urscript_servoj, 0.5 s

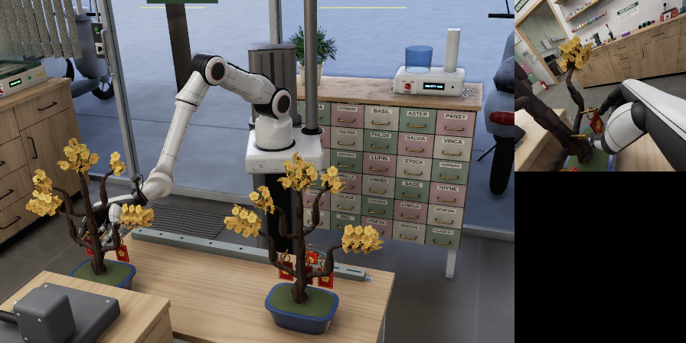R joints 42 51 97 41 -40 60, 636 -572 141, 78 -27 -56, -32 -95 1, 28, tips 21 32 177, 22 102 178, 9 61 104, -14 58 90, -31 56 82. Torso joints 574. Base. Camera 2030 72 1033, -90 -7 -43, -5 100 -6
servoj([0.7411, 0.8881, 1.6955, 0.7171, -0.7060, 1.0528])
rq_move(202)
set_thumb([0.021, 0.032, 0.177])
set_index([0.022, 0.102, 0.178])
set_middle([0.009, 0.061, 0.104])
set_ring([-0.014, 0.058, 0.090])
set_little([-0.031, 0.056, 0.082])
set_torso([0.574])
set_base([0.000, 0.000, 0.0000])

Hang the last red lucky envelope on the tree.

servoj([0.7518, 0.8449, 1.7511, 0.6951, -0.7153, 1.0743])
rq_move(213)
set_thumb([0.022, 0.038, 0.176])
set_index([0.022, 0.096, 0.177])
set_middle([0.009, 0.062, 0.104])
set_ring([-0.014, 0.057, 0.093])
set_little([-0.030, 0.056, 0.084])
